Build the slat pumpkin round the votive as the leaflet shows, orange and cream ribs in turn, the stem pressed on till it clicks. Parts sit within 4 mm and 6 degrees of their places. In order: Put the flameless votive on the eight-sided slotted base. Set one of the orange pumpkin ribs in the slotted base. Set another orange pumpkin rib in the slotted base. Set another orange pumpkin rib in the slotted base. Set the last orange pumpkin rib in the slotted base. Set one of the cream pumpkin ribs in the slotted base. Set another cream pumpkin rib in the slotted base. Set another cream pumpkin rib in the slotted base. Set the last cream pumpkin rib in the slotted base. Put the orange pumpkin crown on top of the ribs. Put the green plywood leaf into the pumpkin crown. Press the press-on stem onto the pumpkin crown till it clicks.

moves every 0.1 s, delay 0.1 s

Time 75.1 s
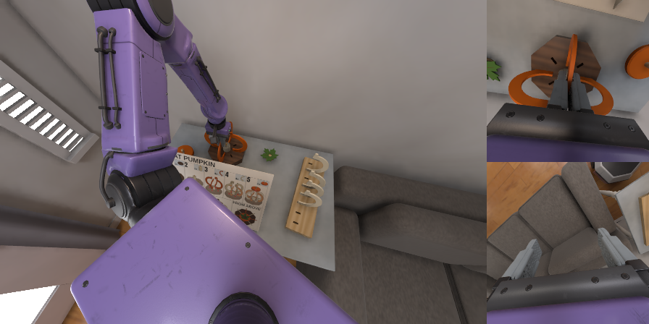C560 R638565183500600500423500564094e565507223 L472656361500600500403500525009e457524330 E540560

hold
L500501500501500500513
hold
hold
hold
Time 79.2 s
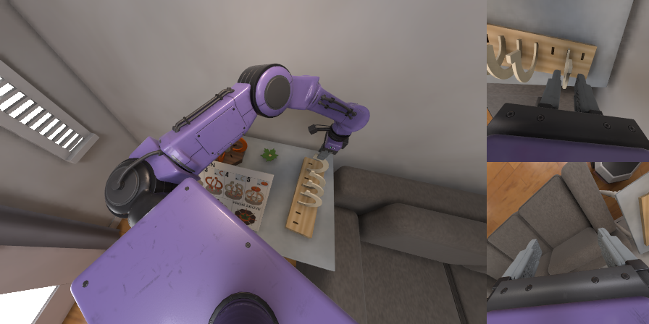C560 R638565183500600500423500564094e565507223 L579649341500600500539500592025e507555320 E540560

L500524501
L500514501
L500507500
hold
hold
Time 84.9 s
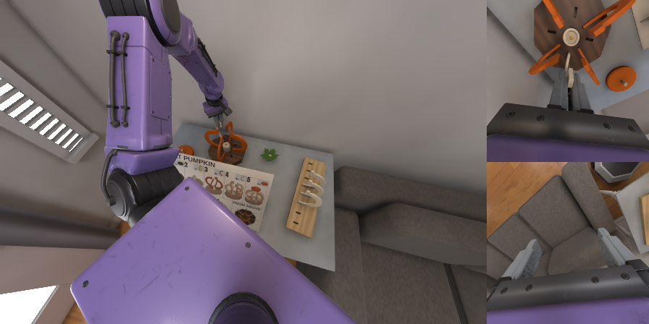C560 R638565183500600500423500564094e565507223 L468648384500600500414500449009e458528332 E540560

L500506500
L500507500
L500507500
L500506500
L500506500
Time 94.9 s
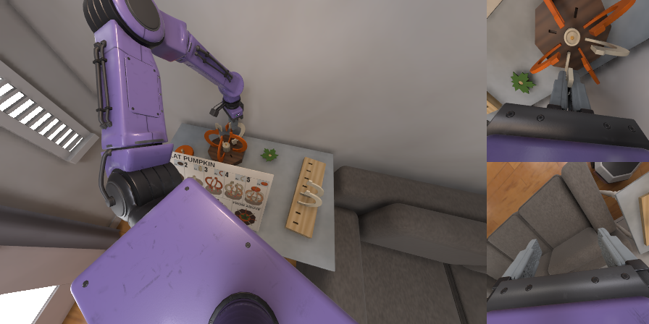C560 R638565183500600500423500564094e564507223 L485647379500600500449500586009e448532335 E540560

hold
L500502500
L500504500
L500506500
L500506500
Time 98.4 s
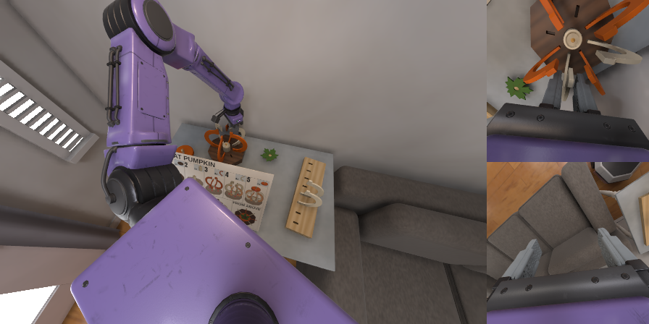C560 R638565183500600500423500564094e565507223 L486656379500600500449500586022e451536338 E540560

L500491500
L500480499
L501465499
L505454496500502500500
L516451486500506500500
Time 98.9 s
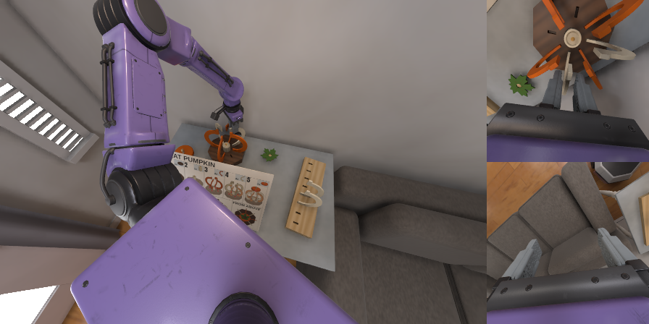C560 R638565183500600500423500564094e565507223 L486650379500600500449500586022e449533336 E540560

L529457474500510500503
L543473463500514500500
L550488456500516500500e522488490
L555498453499518500500e528494494
L555501453499518500500e531496494
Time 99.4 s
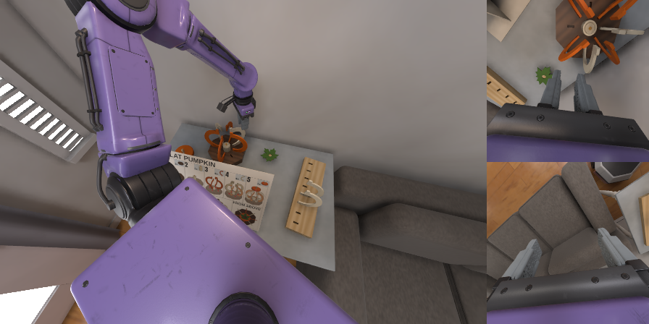C560 R638565183500600500423500564094e565507223 L499634368500600501463499593025e452522328 E540560

L554502453499518500500e535498493
L554502452500518500500e536499493
L555501452500518500500
L555501452500518499500
L555501452499518499500
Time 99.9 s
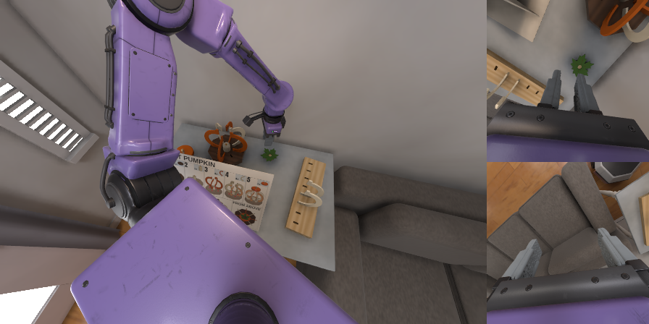C560 R638565183500600500423500564094e565507223 L523634347499600501491499600025e468521324 E540560

L555501452499518499500
L555501453499518500500
L555501453500518500500
L553502455500518499500
L549505457500516499500
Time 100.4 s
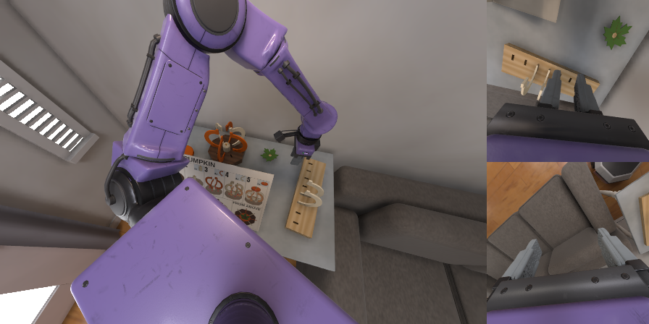C560 R638565183500600500423500564094e565507223 L548635326499600500518500598025e486524318 E540560

L540511465499513499500e531520492
L531518474499510499500e527522495
L520521484500507499500e520520498
L512519491500504499500e514515497
L505512496
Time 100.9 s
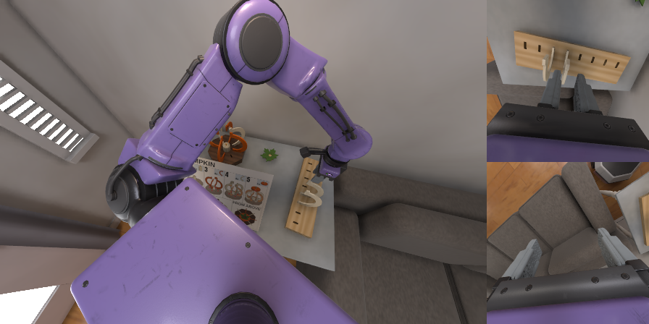C560 R638565183500600500423500564094e564507223 L565640311499600500537500593025e500533314 E540560

hold
hold
hold
hold
L500508501
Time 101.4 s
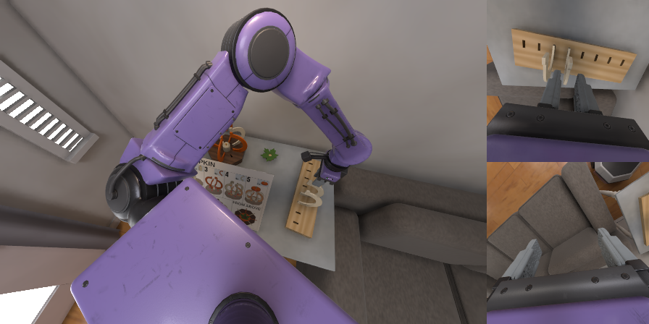C560 R638565183500600500423500564094e565507223 L566643310500600500538500592025e502534313 E540560

L500517500
L500527500
L500530500
L500528500
L500522500
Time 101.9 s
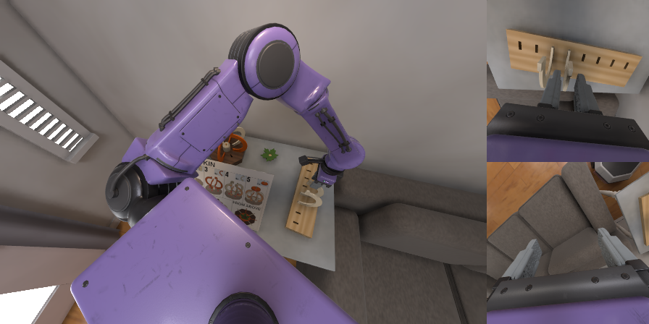C560 R638565183500600500423500564094e564507223 L566651310500600500538500592025e505539314 E540560

L500513500
hold
hold
hold
L499500500500500500475
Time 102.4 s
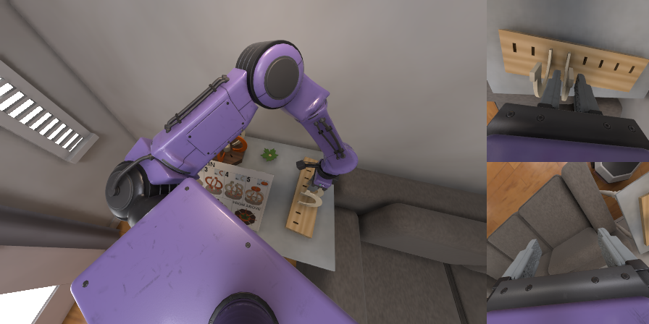C560 R638565183500600500423500564094e564507223 L566657310500600500538500592025e507542314 E540560

hold
hold
hold
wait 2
L500491500
L499480501
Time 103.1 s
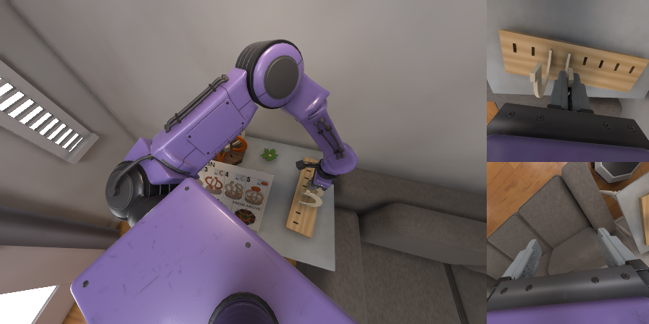C560 R638565183500600500423500564094e564507223 L566657310500600500538500592009e507542314 E540560

L496469503500501500500
L490463506500502500500
L475464514500506500500
L460468524500509500500e457472520
L446479533500512500500
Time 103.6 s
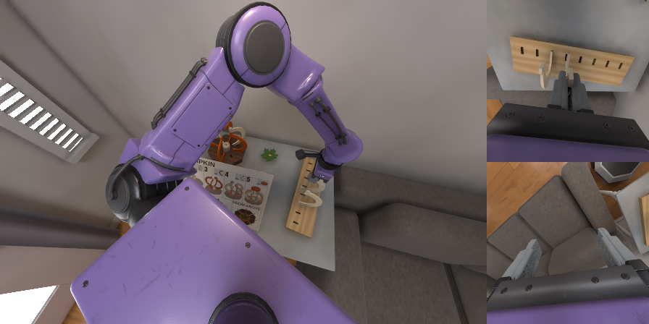C560 R638565183500600500423500564094e564507223 L561643313500600500542500591009e500533315 E540560

L440488538500513501500
L436496540500513501500
L436498539500513501500
L436499538500514501500e439498523
L436499539500514501500
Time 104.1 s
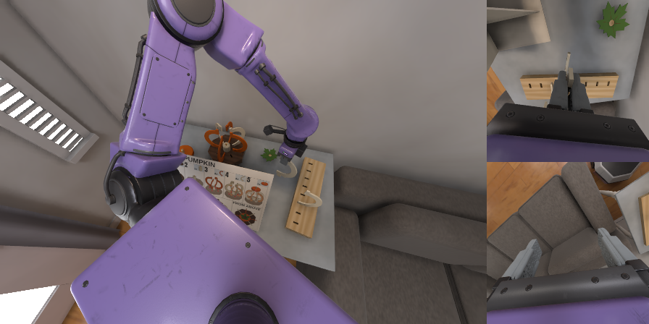C560 R638565183500600500423500564094e565507223 L534638330501600500559499581009e476525325 E540560

L436499540500514501500
L435499540500514501500
L435499539500514501500
L436500539501514501500e433515501
L438502538501513501500
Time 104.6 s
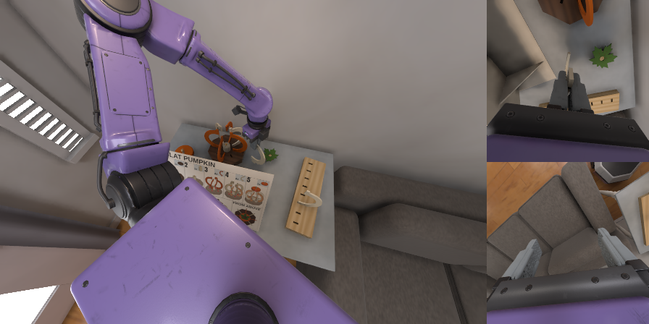C560 R638565183500600500423500564094e565507223 L506638347501600500575500566009e446528332 E540560

L441506536501512501500
L450513530500510501500
L461519523500509501500
L475522515e485518504
L485521510501503501500
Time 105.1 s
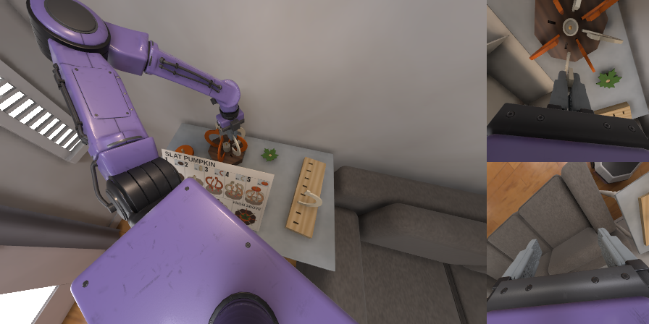C560 R638565183500600500423500564094e565507223 L484642360501600500585500552009e424536331 E540560

L493514504
L497507502
hold
hold
hold
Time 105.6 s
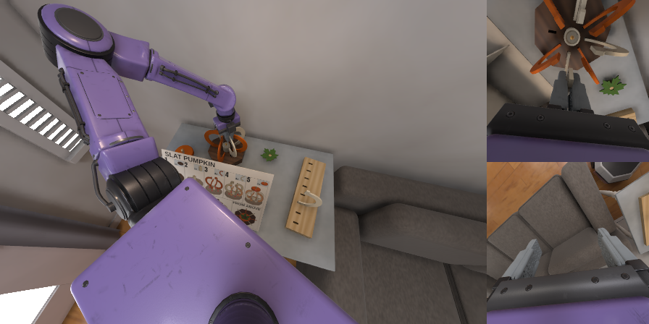C560 R638565183500600500423500564094e565507223 L481647362500600500586500551009e422540332 E540560

hold
L500502500
L500504499500501500500
L500506499
L500506500
L500506500
L500506500
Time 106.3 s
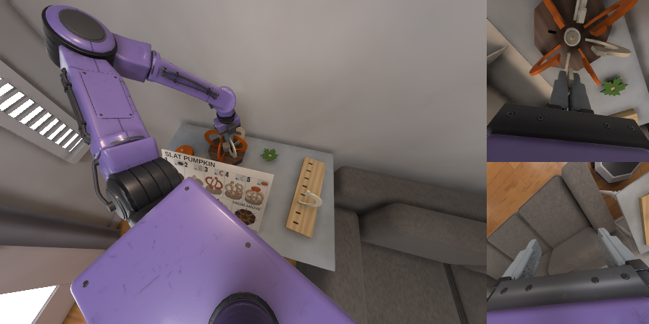C560 R638565183500600500423500564094e565507223 L481649362500600500587500550009e423541333 E540560

L500506500
L500506500
L500506500
L500506500
L500506500
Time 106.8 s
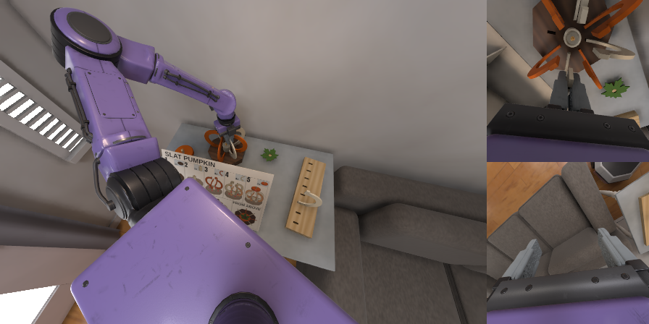C560 R638565183500600500423500564094e565507223 L481652362500600500586500550009e424542334 E540560

L500506500
L500506500
L500506500
L500507499
L500506500
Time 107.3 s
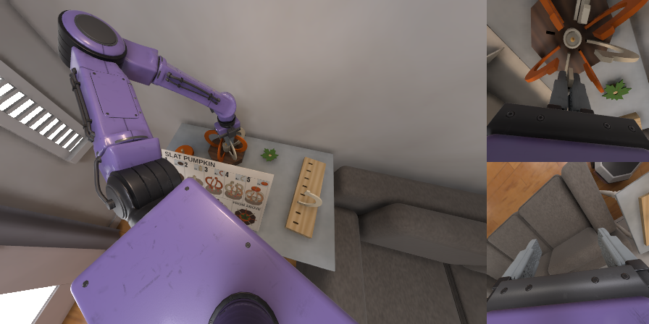C560 R638565183500600500423500564094e565507223 L481654362500600500587500550009e425543335 E540560

L500504500
hold
hold
hold
L500500501
hold
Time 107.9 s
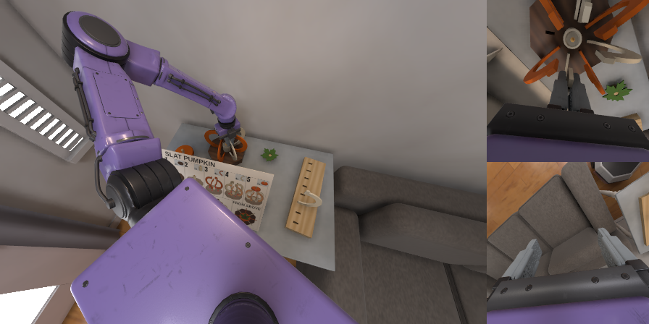C560 R638565183500600500423500564094e565507223 L481656362500600500587500550009e425544336 E540560

hold
hold
hold
L500501500500500500513
hold
hold
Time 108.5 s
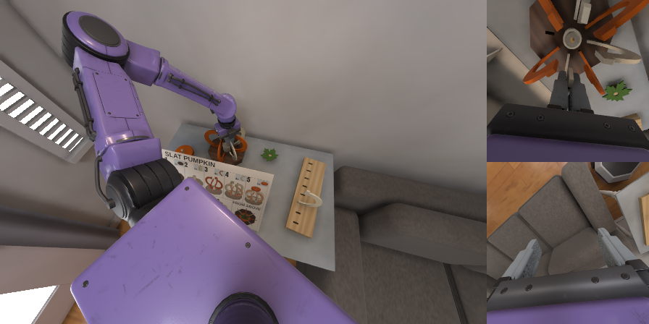C560 R638565183500600500423500564094e565507223 L481656362500600500587500550011e425544336 E540560

hold
L500497500
L500489499
L501478498
L505464495500499500500
